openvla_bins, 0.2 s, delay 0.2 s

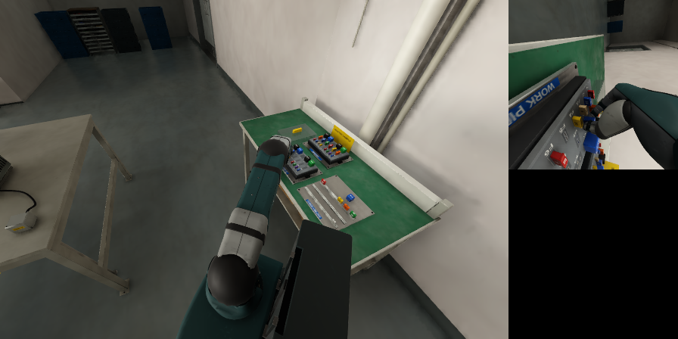R 225 -105 1152, 63 27 73, -39 -70 60, 0, tips 14 39 124, 16 55 125, 6 45 63. Base. Head -68 46. Camera 1618, 0 -70 -72

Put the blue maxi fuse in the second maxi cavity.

128 128 128 128 128 128 9 128 124 128 128 132 128 128 128 128 128 128 128 128 128
